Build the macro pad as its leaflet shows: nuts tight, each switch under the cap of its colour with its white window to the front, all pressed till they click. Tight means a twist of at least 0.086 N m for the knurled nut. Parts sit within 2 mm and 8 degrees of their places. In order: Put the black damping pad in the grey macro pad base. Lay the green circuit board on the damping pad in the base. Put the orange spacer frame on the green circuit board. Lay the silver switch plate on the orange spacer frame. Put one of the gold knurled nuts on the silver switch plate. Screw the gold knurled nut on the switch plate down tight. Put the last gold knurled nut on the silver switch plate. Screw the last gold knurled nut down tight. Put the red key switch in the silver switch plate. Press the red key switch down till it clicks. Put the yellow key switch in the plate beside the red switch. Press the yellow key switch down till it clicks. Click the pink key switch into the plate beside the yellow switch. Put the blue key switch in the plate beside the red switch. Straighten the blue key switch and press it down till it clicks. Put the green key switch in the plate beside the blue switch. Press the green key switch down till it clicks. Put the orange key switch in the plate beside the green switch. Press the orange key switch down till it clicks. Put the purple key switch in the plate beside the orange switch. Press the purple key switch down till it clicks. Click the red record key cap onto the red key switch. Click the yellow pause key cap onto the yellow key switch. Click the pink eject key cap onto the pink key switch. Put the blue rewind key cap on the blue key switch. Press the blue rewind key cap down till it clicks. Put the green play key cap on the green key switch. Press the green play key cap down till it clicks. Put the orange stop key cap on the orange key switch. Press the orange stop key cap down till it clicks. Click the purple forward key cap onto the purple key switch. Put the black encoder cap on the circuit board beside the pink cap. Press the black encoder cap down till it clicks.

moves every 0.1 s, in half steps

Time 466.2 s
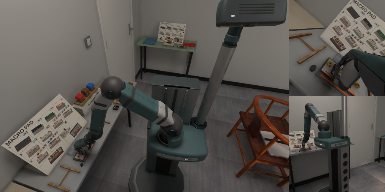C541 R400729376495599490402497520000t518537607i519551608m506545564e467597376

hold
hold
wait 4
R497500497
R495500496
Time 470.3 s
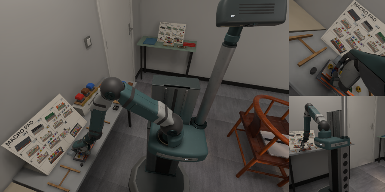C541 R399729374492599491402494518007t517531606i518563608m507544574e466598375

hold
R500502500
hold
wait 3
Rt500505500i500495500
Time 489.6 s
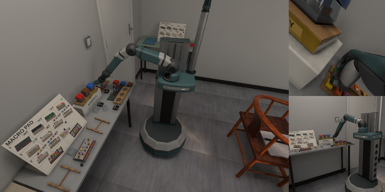C541 R382735543494600497403494523003t518534607i518560608m506543574e476623530

Rt500498500i500499500
Rt500501498i501497498m500500499
Rt500505496i501494496m500500497
Rt501508496i502492496
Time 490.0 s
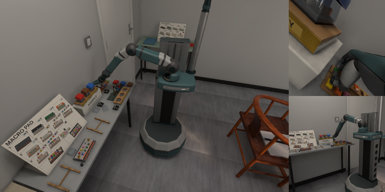C541 R381736543494600497403494523003t518533606i518559607m506543573e476623530

R500500500i501493496m500500497
R500496500i502492496m500500497
R500486500t501509496i501492496m500500497
R500472500m500500497
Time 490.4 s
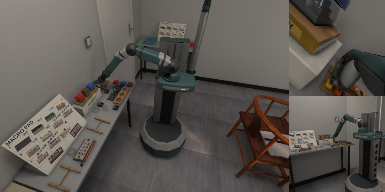C541 R381734543494600497403494523003t518533606i519559607m506544569e476622530

R500460500m500500497
R500458500
R500462500m500500497
R500474500
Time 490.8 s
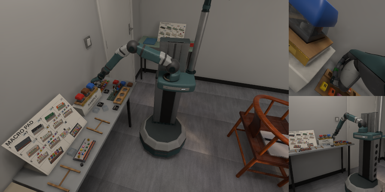C541 R381726543493600497403494523003t518533607i518559607m506544566e478617530

R500486500m500500497
R500496500
hold
Ri501492497m500501499
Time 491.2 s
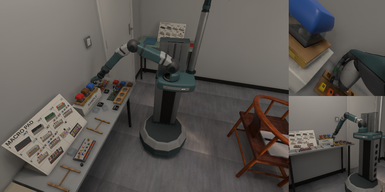C541 R381725543494600497403494523003t518533607i518559607m506544563e479616530

hold
hold
R520496498
R542490493
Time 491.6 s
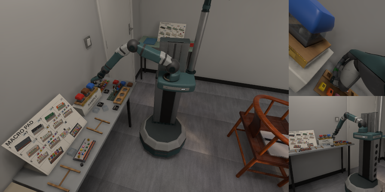C541 R383725543494600497403494523003t518533607i518559608m506545563e479614529

R566484490
R581482487
R591482485
R594482485
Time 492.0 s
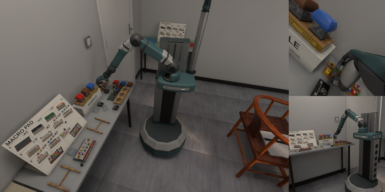C541 R398721540493600498403494523003t518533607i518559608m506545563e486603528

R591482485
R584482487
R567486491
R548490493
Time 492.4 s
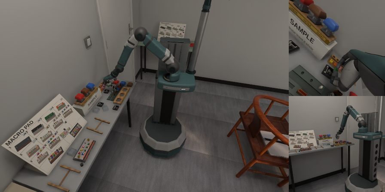C541 R414718538493600498403494523003t518533607i518559608m506545563e494592527

R525496495498500499500
hold
hold
hold
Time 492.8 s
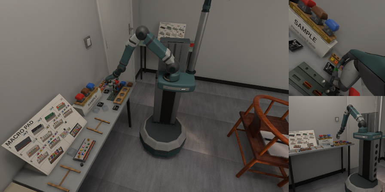C541 R418717537493600498403494523003t518533607i518559608m506545563e495591527

R500500500500500500500
hold
hold
B501500500
B506500500
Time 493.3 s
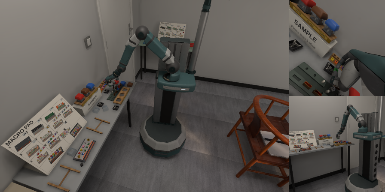C541 R418717537493600497403494524003t518533607i518559608m506545563e495591527

B514500500
B522500500
B530500500
B537500500
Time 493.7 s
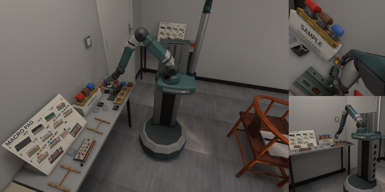C541 R417717529493600497403494523003t518533607i518559608m506545563e494591519

B544500500
B549500500
B555500499
B560500499
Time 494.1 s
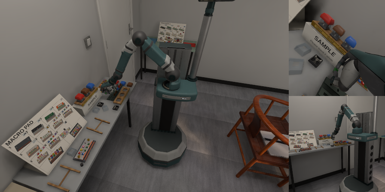C541 R414717506493600497403494524003t518533607i518559608m506545563e491591499

R500500500 B565500500
B569500500
B571500500
B574500499
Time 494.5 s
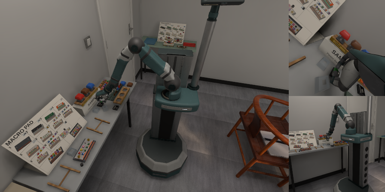C541 R410717482493600498403494524003t518533607i518559608m506545563e487591471

B575500499
B576500499
B576500500
B575500500
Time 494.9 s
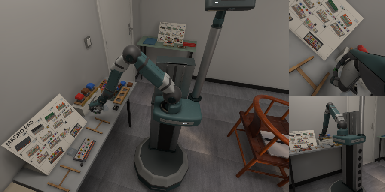C541 R405717447493600498403494524003t518533607i518559608m506545563e482591441

B573500500
B570500500
B567500500
B563500499
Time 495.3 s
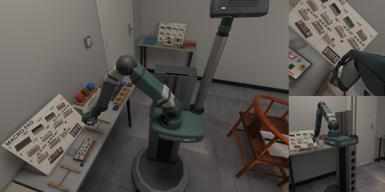C541 R401717422493600498403494524003t518533607i518559608m506545563e478591412

B558500499
B552500500
B547500500
B541500500
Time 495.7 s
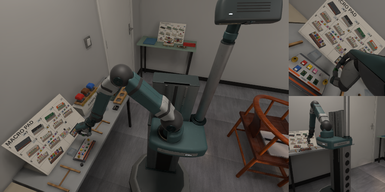C541 R398717400493600498403494524003t518533607i518559608m506545563e475591390

B534500500
B526500500
B518500500
B511500500
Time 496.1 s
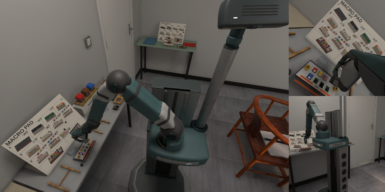C541 R396717388493600498403494524003t518533607i518559608m506545563e473591378

hold
hold
Ri502492495
hold
